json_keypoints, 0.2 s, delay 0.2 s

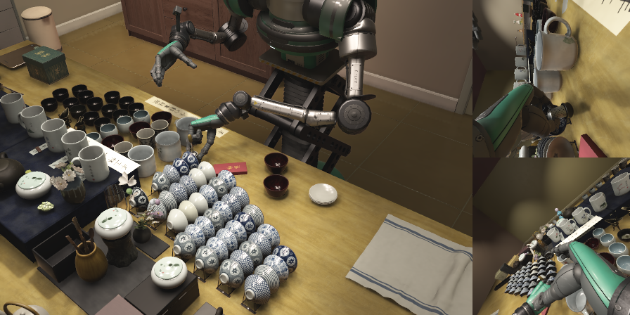R 437 -155 248, 31 92 -24, 93 -34 -11, 96, tips 15 -12 123, 21 106 124, 4 106 125, -13 107 122, -28 104 102. L 515 -4 48, 66 21 -72, -34 94 -3, 10, tips 16 -30 124, 15 -66 125, 6 -45 63, -11 -43 56, -22 -42 51. Camera 1222 896 920, -55 -56 -62, -70 72 -3
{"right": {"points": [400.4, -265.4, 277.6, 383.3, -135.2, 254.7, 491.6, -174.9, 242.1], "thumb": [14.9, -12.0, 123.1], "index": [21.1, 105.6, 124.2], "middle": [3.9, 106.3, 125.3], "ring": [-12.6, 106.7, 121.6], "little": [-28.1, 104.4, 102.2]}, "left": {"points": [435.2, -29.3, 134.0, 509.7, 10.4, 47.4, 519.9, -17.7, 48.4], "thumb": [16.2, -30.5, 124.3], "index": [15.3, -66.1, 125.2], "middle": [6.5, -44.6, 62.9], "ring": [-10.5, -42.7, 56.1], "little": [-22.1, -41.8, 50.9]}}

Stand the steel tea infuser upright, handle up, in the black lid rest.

{"left": {"points": [417.5, -35.3, 115.2, 506.2, 3.8, 43.7, 512.9, -15.1, 44.5], "thumb": [16.8, -41.5, 121.2], "index": [17.3, -54.6, 122.3], "middle": [6.5, -44.2, 63.1], "ring": [-10.7, -43.0, 56.1], "little": [-21.5, -41.0, 51.5]}}
